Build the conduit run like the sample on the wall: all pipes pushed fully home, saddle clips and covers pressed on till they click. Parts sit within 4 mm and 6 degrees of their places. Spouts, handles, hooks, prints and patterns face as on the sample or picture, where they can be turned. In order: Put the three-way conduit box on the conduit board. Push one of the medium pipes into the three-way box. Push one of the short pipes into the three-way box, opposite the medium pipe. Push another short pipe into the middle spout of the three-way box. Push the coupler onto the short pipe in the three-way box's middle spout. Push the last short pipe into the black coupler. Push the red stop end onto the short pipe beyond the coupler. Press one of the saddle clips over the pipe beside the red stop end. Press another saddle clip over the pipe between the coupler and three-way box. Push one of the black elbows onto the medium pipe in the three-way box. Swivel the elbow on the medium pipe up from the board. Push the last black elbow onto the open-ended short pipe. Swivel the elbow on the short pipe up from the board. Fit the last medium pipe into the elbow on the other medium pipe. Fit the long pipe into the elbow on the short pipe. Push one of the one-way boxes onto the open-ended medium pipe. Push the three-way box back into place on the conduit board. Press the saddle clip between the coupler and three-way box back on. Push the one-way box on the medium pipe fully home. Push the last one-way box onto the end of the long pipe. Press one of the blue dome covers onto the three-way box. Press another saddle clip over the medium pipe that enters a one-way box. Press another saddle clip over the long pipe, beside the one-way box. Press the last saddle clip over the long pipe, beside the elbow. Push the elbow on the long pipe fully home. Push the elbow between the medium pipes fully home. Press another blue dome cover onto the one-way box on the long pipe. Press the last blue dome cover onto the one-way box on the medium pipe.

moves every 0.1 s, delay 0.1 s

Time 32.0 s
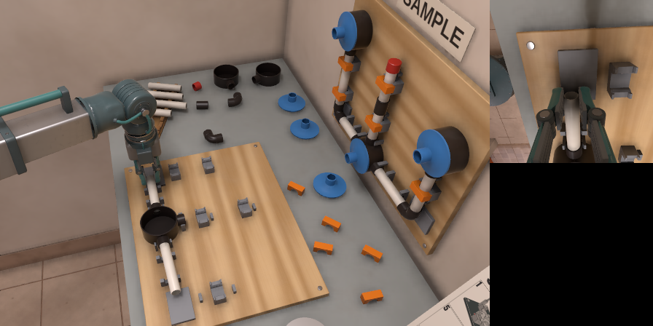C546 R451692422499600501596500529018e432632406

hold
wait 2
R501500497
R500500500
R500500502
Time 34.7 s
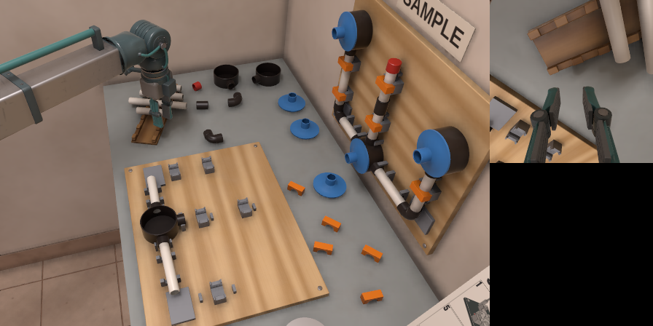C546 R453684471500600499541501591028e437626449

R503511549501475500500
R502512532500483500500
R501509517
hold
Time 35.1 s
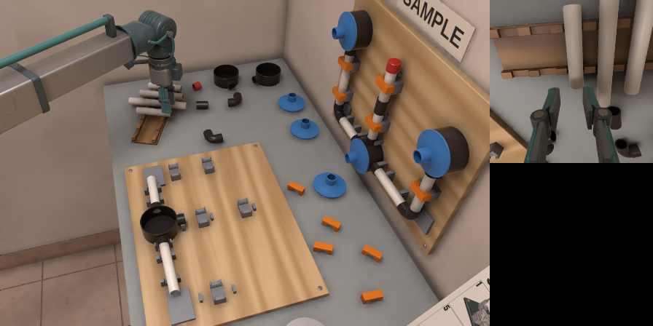C546 R454687487500600500514500599028e438628466

hold
hold
hold
R500508499501500500500
R500515499
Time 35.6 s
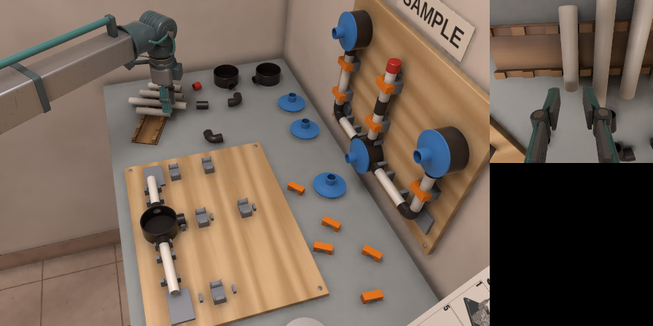C546 R453688488500600500512500599028e438630468

R500520499
R500520500
hold
R500507500
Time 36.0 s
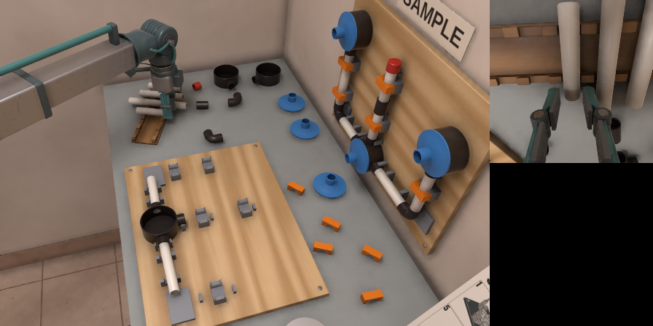C546 R453694488500600500512500599028e438634467

hold
R500501500500500500481
hold
hold
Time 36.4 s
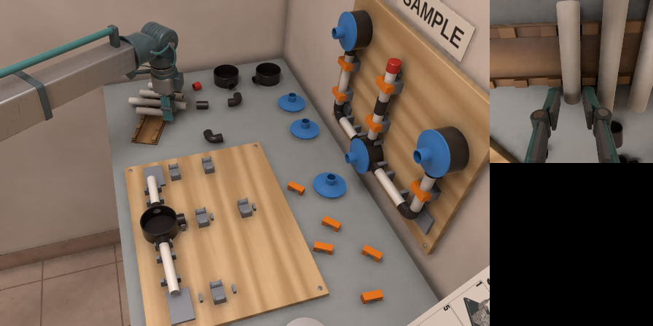C546 R453695488500600500512500599026e439636467

hold
hold
hold
hold
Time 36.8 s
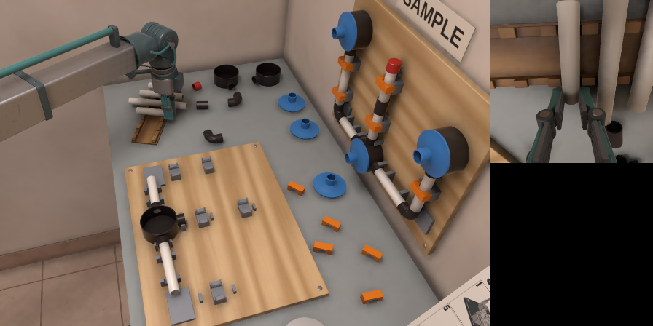C546 R453695488500600500512500599018e439636467

hold
R500491500
R501482498
R506471487500498500500
R513466473500496500500
R523469453500493500500
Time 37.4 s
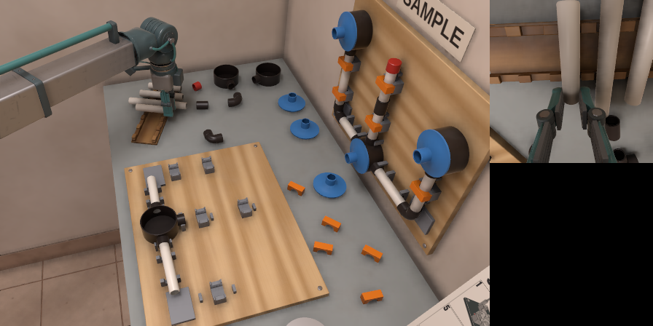C546 R454690487500600500512500599018e439632467

R531477437500492500500
R537486426500490500500
R538494422500490500500
R539498421499489500500
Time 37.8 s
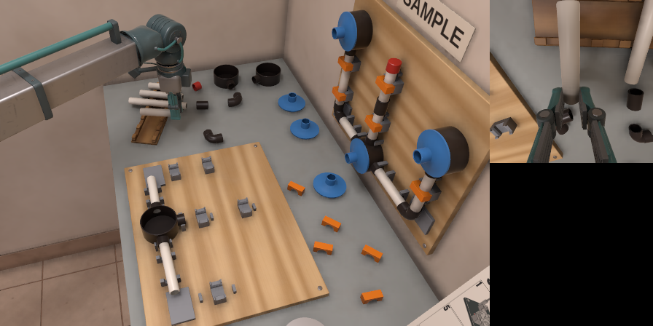C546 R463682470500600501504499600018e446624451

R539500421499489500500
R539500420499489500500
R539500420499489500500
R539500420500489500500
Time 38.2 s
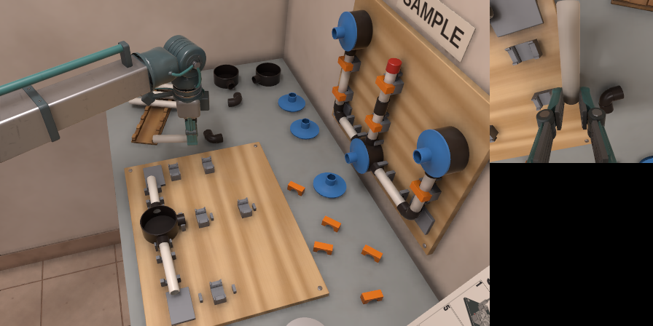C546 R476681445500600501491499600018e457624428

R539500421500489500500
R539502422500489500500
R537504425499490499500
R531508437499492499500
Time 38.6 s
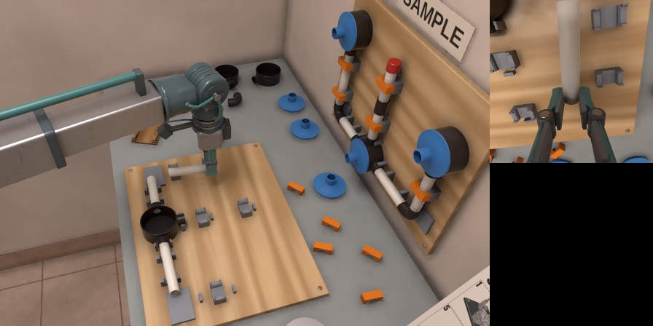C546 R489681420499600501479499598018e468624406

R524512452499494499500
R514517471499496500500
R507519486
R503515495
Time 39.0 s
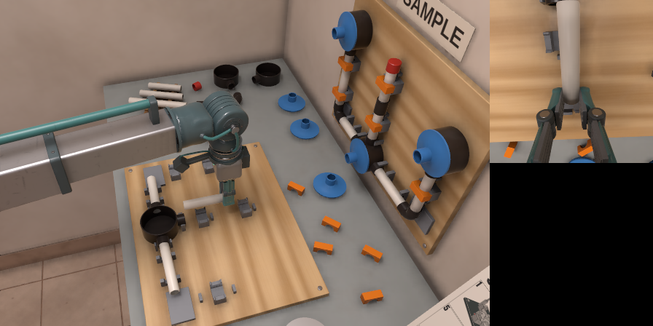C546 R498685402500600500471500596018e476627391

R501508499
hold
hold
hold
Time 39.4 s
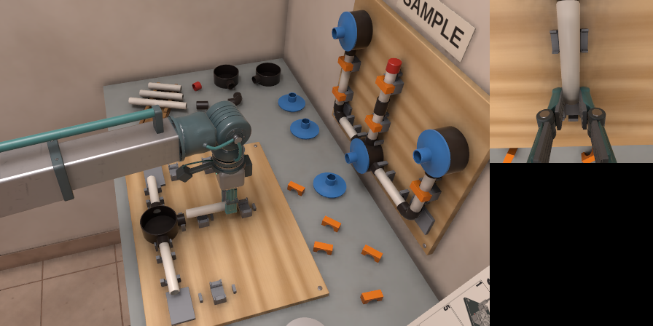C546 R499689401500600500471500596018e477630390

R500503501501499500500
R500506501
R500509501501499499500
R500510501
R499508500
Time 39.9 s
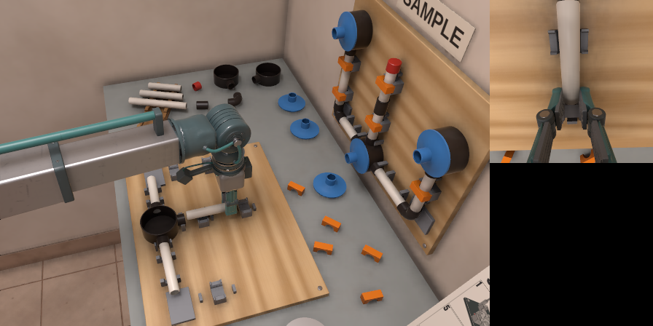C546 R499690401500600501470500595018e476631390

R498505500
R498503499
R497501499
R496501499
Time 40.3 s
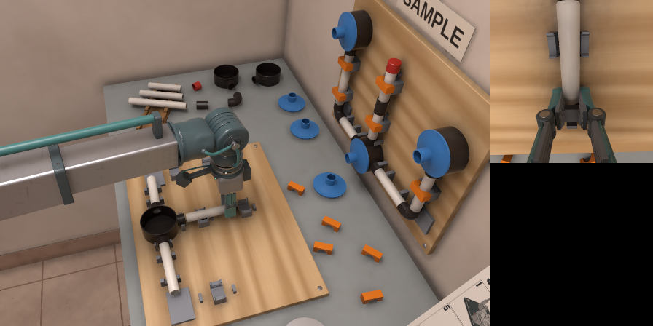C546 R498692401501600501470500595018e476633390

R494501499
R493501498
R492501498
R494501498
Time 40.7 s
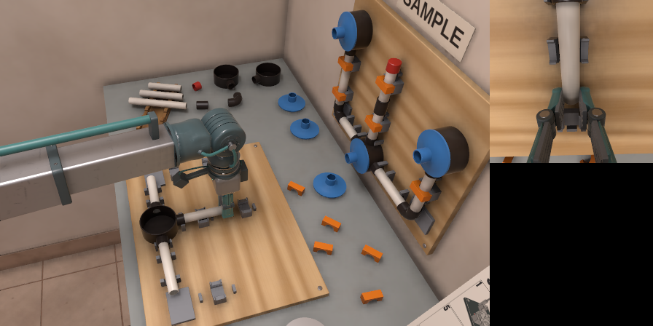C546 R497692401501600501470500595018e474633389

hold
hold
R496501499
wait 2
R492501498
R488501496
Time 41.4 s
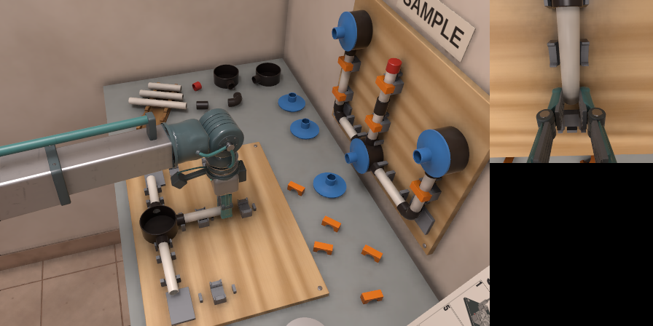C546 R496692401501600501470500595018e473633389

R485501495
R484501495
hold
hold
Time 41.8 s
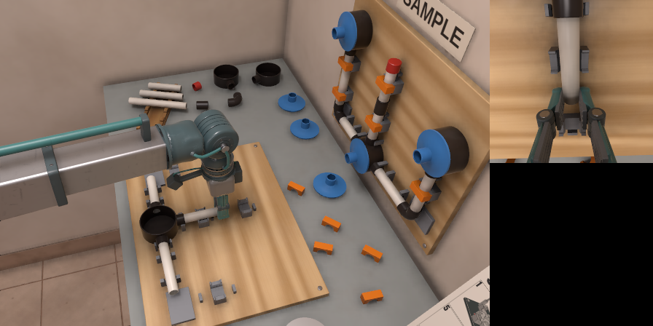C546 R494692400502600501470499595018e471633388

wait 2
R495500499
R498500500
R500500500
R501500500500499502510
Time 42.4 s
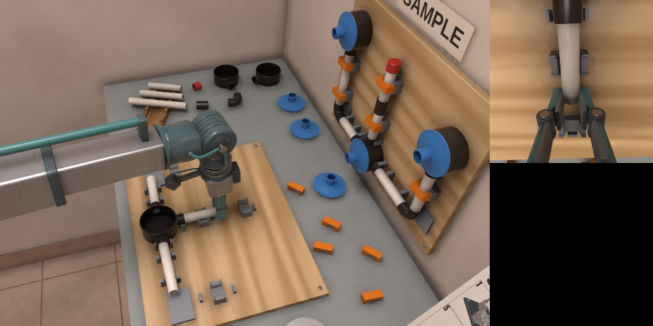C546 R493692400502600501470500595018e470633388

hold
R502500500
hold
R501499500
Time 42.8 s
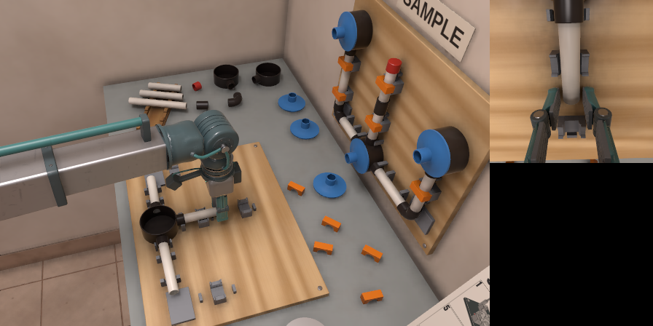C546 R494692400500600501469499595028e471633388

R500493500
R500486501
R499479504
R499477510500501500500
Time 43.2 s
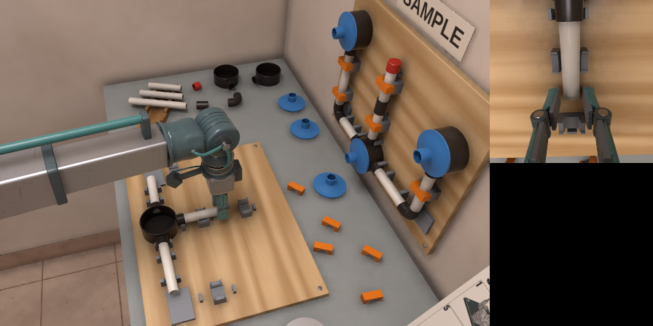C546 R494690400500600501469499595028e471632388

R496480525499502500500
R493485543499504500500
R490490561500505500500
R488494573500506500510
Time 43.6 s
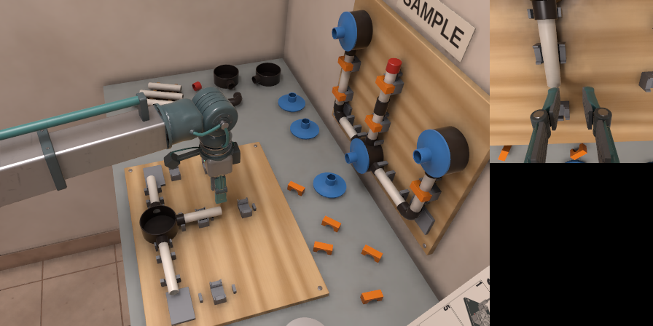C546 R492684408500600500471500596028e471626394

R487498579500506500500
R487500581500506500500
R486500582500506500500
R486500581500506500500
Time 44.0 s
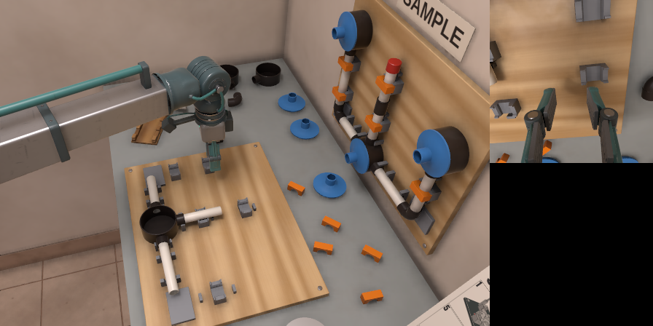C546 R488683433501600500478500598038e468625415

R486500582500506500500
R487500582500507500500
R487500582501507501500
R487500581501507501500
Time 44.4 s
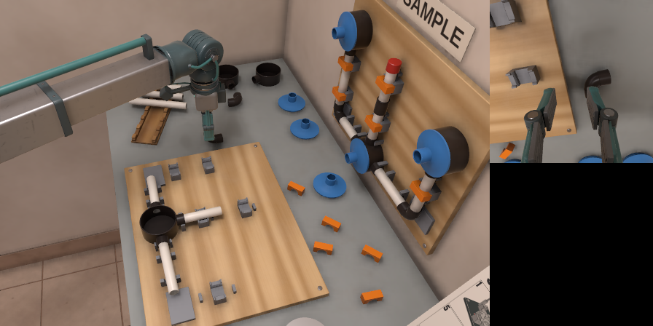C546 R483683459501600499485501599038e464625439

R487502581501506500500
R486505580500506500500
R487510576500505500500
R489515568500505500500
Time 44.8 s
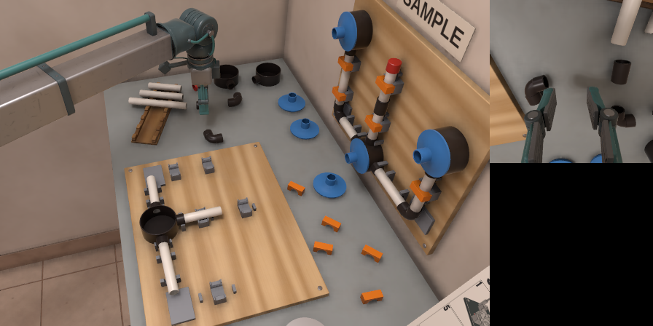C546 R478683485500600500492500600038e462625463

R492519549
R495519531501503500500
R498514514
hold
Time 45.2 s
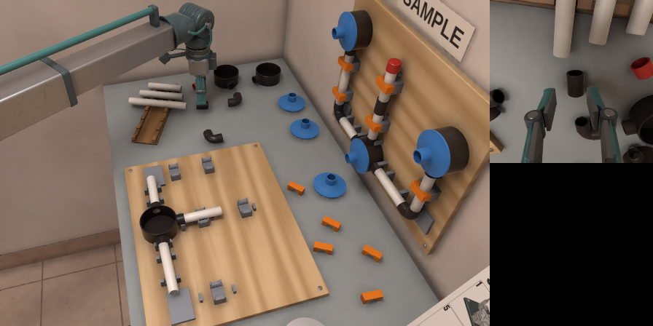C546 R475689500500600500496500600038e460630481

R499503502500500500500
hold
hold
hold
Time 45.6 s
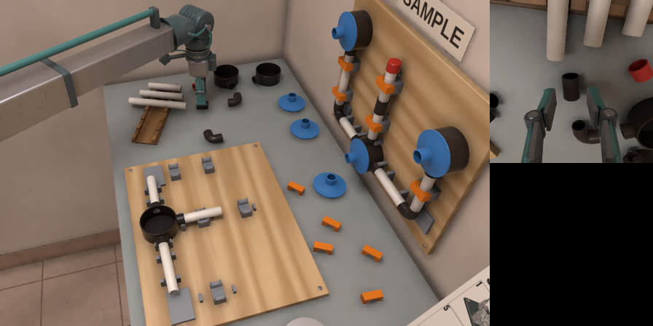C546 R475690501500600500497500600038e459632482

R500504499
R501508499
R501514499500499500500
R501518500
R500518500
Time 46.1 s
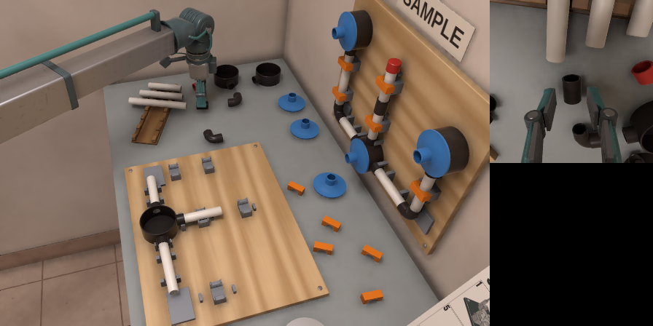C546 R475693501500600500496500600038e459634482

R500514500
R500508500
R500504500
hold
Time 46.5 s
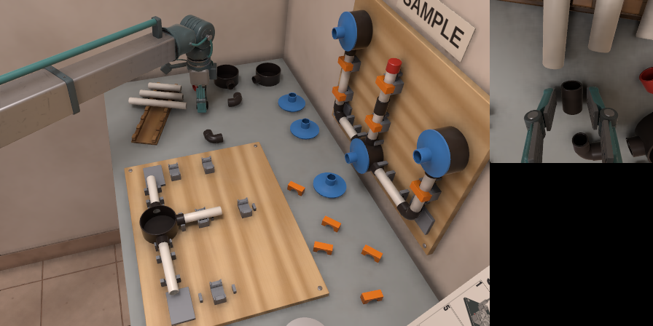C546 R475697501500600500496500600038e460638482

R500501500500500500475
hold
hold
hold
hold
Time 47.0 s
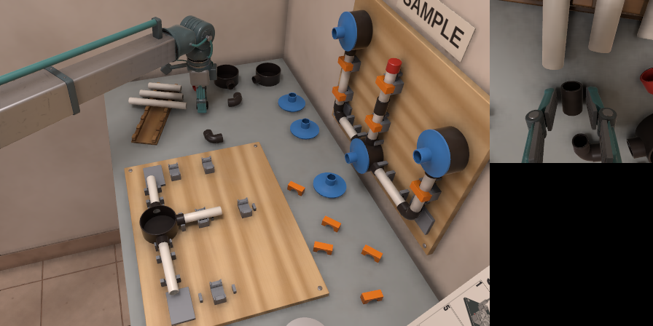C546 R475698501500600500496500600032e460638482

hold
hold
hold
R500492500
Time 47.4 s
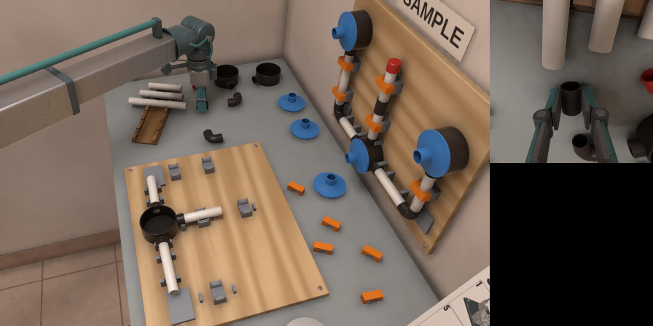C546 R475698501500600500496500600024e460638482

R500483498
R502468488500499500500
R505458475500498500500
R510459455500497500500
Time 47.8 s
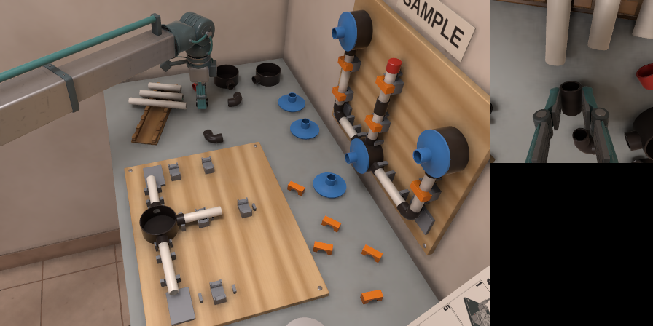C546 R475693500500600500496500600024e460635481

R514467438500496500500
R517479425500495500500
R517489419500494501500
R518496417500494500500
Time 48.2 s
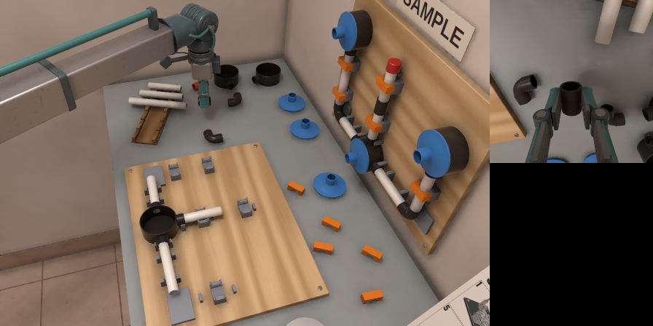C546 R479682484500600500491500600024e462624465

R518499417500494500500
R518499417500494500500
R518500417500494500500
R518500417499494500500
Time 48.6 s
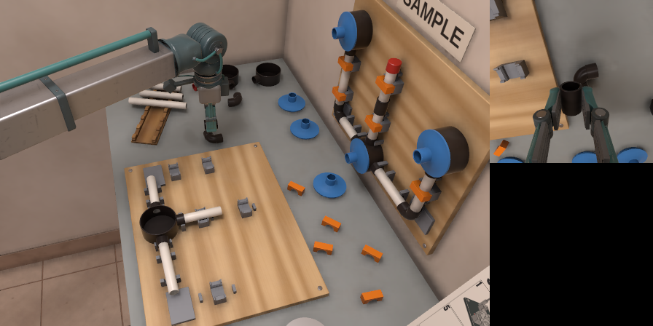C546 R486681457500600501485499599024e467623440

R518500417499494500500
R518500417499494500500
R518501418499494500500
R517503421500494500500
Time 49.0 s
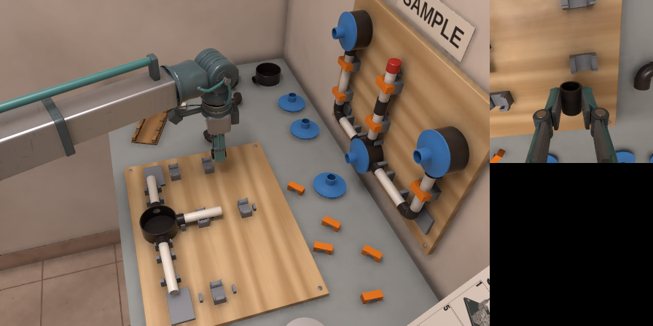C546 R492681431500600500478500598024e472623416

R516506426500494500500
R512511442
R509516460499497499500
R505520479
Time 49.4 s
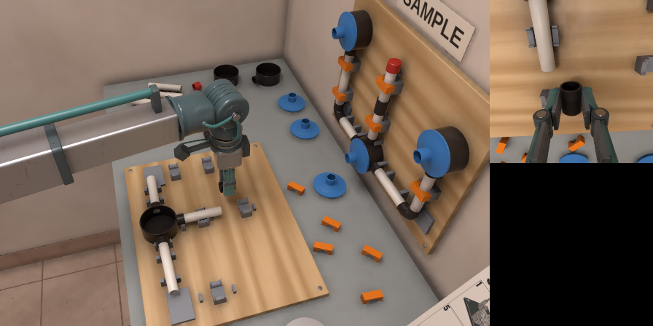C546 R498682407499600501472499596024e476624395

R502521491
R501515497
hold
R500503500
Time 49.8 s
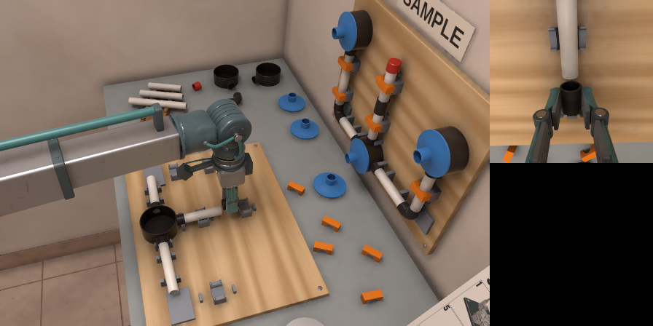C546 R499688402500600500471500596024e477630391

hold
hold
R500502500
R501505500
R501507500
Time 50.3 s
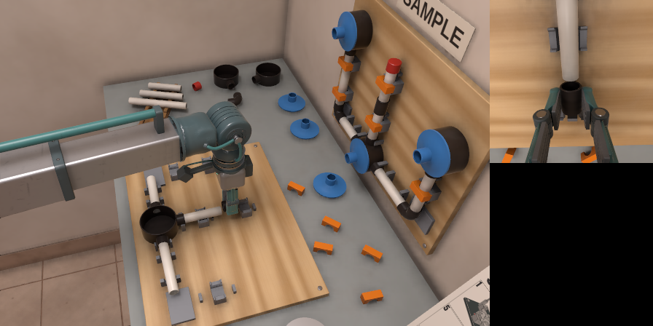C546 R499689402500600500471500596024e477631391

R501508500
R500507500
R499505500
R498502500
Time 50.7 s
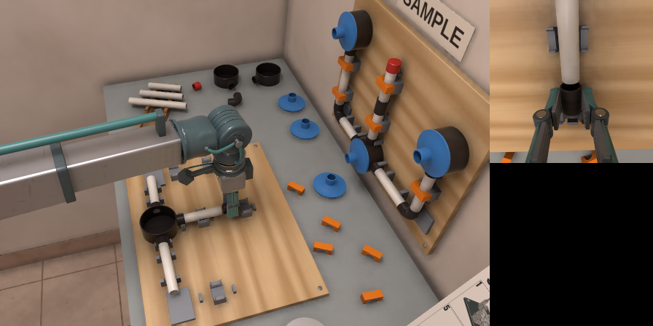C546 R499692402500600500471500596024e477633391

R496501499
R495500499
R494500498
R494500498
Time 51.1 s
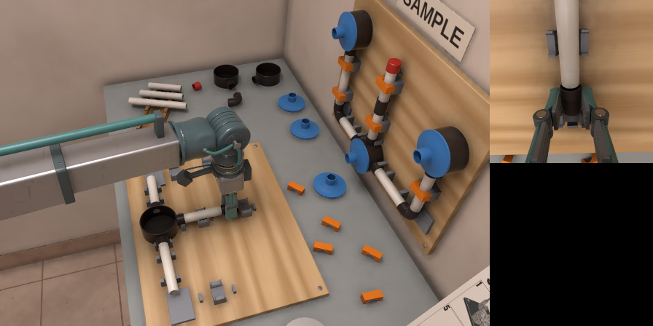C546 R498692401500600500471500596024e476633390

R493500498500500501500
hold
hold
R497500499
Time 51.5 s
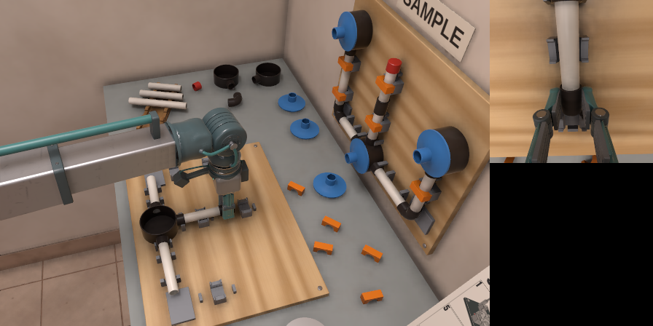C546 R497692401500600500471500596024e474633390

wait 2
R494500498
R490500497
R487500496
R486500495
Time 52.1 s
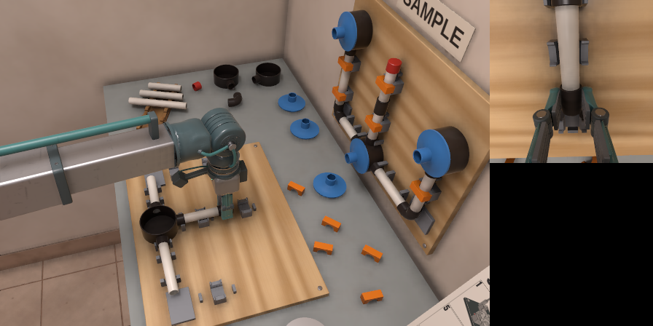C546 R496692401500600500471500596024e474633389

hold
hold
hold
R496500499
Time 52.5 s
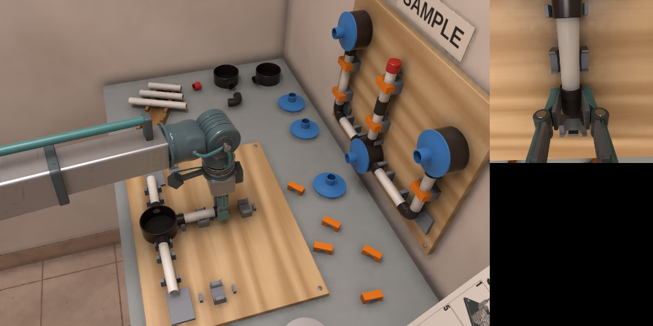C546 R494692400501600500471500596024e472633388

R499500499
R500500500
R501500500500499501514
hold
R501500500
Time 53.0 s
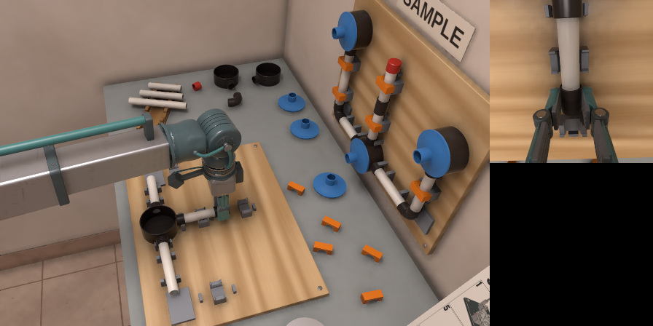C546 R494692400500600500471500596024e472633389

R501500501500500500500
R501499500
R501492500
R500484501
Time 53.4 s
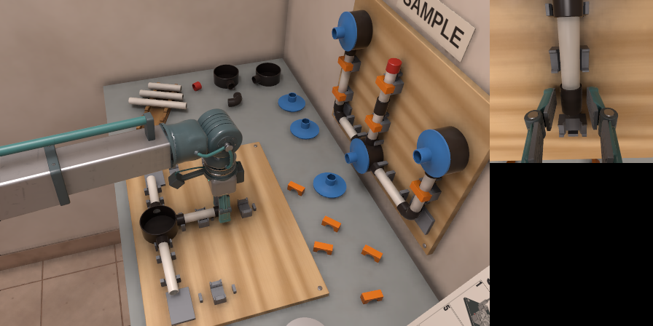C546 R495692400500600500470500595038e473633389

R499478504
R496477511500501500500
R492481528500503500500
R486486547500505500500
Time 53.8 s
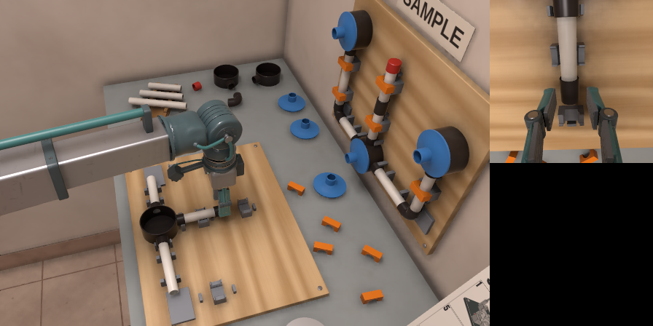C546 R494686401500600500470500596038e472628390

R481491565500507500500
R478495575500508500490
R476498580500508500500
R476499581500508500500
